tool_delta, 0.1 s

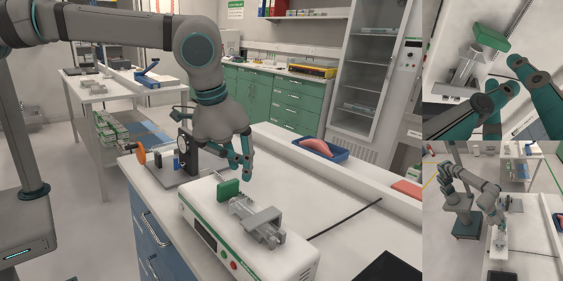R 53 300 514, 26 95 17, 79 -31 52, 41, tips 0 30 163, 23 20 190, -26 14 190. Camera 1400, 1 41 91, 100 -2 0

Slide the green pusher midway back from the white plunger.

R500500500500500500487t500490506i496494479m506497479
